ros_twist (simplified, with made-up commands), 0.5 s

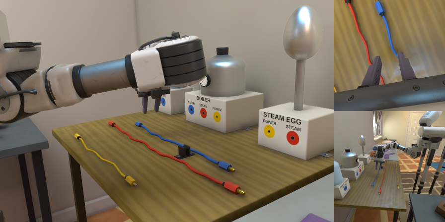R 636 272 105, 1 44 -90, 100 -3 0, 33. Base. Camera 301 -708 345, 36 90 -24, 92 -38 -5

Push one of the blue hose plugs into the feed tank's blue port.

twist: {linear: {x: -0.003, y: 0.176, z: -0.070}, angular: {x: 0.20, y: 0.02, z: 0.19}}
gripper: {position: 0.033}
cmd_vel: {linear: {x: 0.000, y: 0.000}, angular: {z: 0.000}}
